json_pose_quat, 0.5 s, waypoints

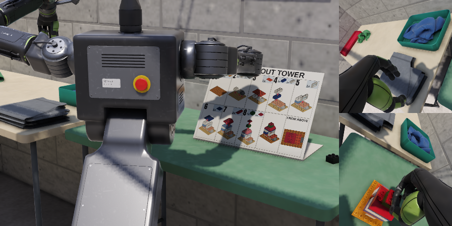R 432 57 122, 1 1 -100, 75 67 2, 0, tips 17 40 106, 19 50 107, 7 43 69, -10 41 61, -21 39 55. L 452 413 331, 0 0 -100, -92 -39 0, 41, tips 15 -19 124, 24 -75 125, 7 -75 125, -10 -40 66, -21 -39 60. Base. Camera -1362 -353 564, 95 17 -25, 17 -98 -1
{"right": {"position": [0.432, 0.057, 0.122], "rotation": [0.005, 0.409, 0.913, 0.006], "gripper": 0.000, "thumb": [0.017, 0.040, 0.106], "index": [0.019, 0.050, 0.107], "middle": [0.007, 0.043, 0.069], "ring": [-0.010, 0.041, 0.061], "little": [-0.021, 0.039, 0.055]}, "left": {"position": [0.452, 0.413, 0.331], "rotation": [0.002, 0.833, -0.554, 0.002], "gripper": 0.041, "thumb": [0.015, -0.019, 0.124], "index": [0.024, -0.075, 0.125], "middle": [0.007, -0.075, 0.125], "ring": [-0.010, -0.040, 0.066], "little": [-0.021, -0.039, 0.060]}, "base": [0.000, 0.000, 0.000]}

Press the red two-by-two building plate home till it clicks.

{"right": {"position": [0.431, 0.054, 0.105], "rotation": [0.004, 0.409, 0.912, 0.004], "thumb": [0.018, 0.050, 0.101], "index": [0.021, 0.042, 0.102], "middle": [0.007, 0.044, 0.064], "ring": [-0.010, 0.041, 0.057], "little": [-0.021, 0.040, 0.052]}, "left": {"position": [0.453, 0.413, 0.331], "rotation": [0.002, 0.833, -0.554, 0.001], "index": [0.024, -0.074, 0.125], "ring": [-0.010, -0.040, 0.065]}}
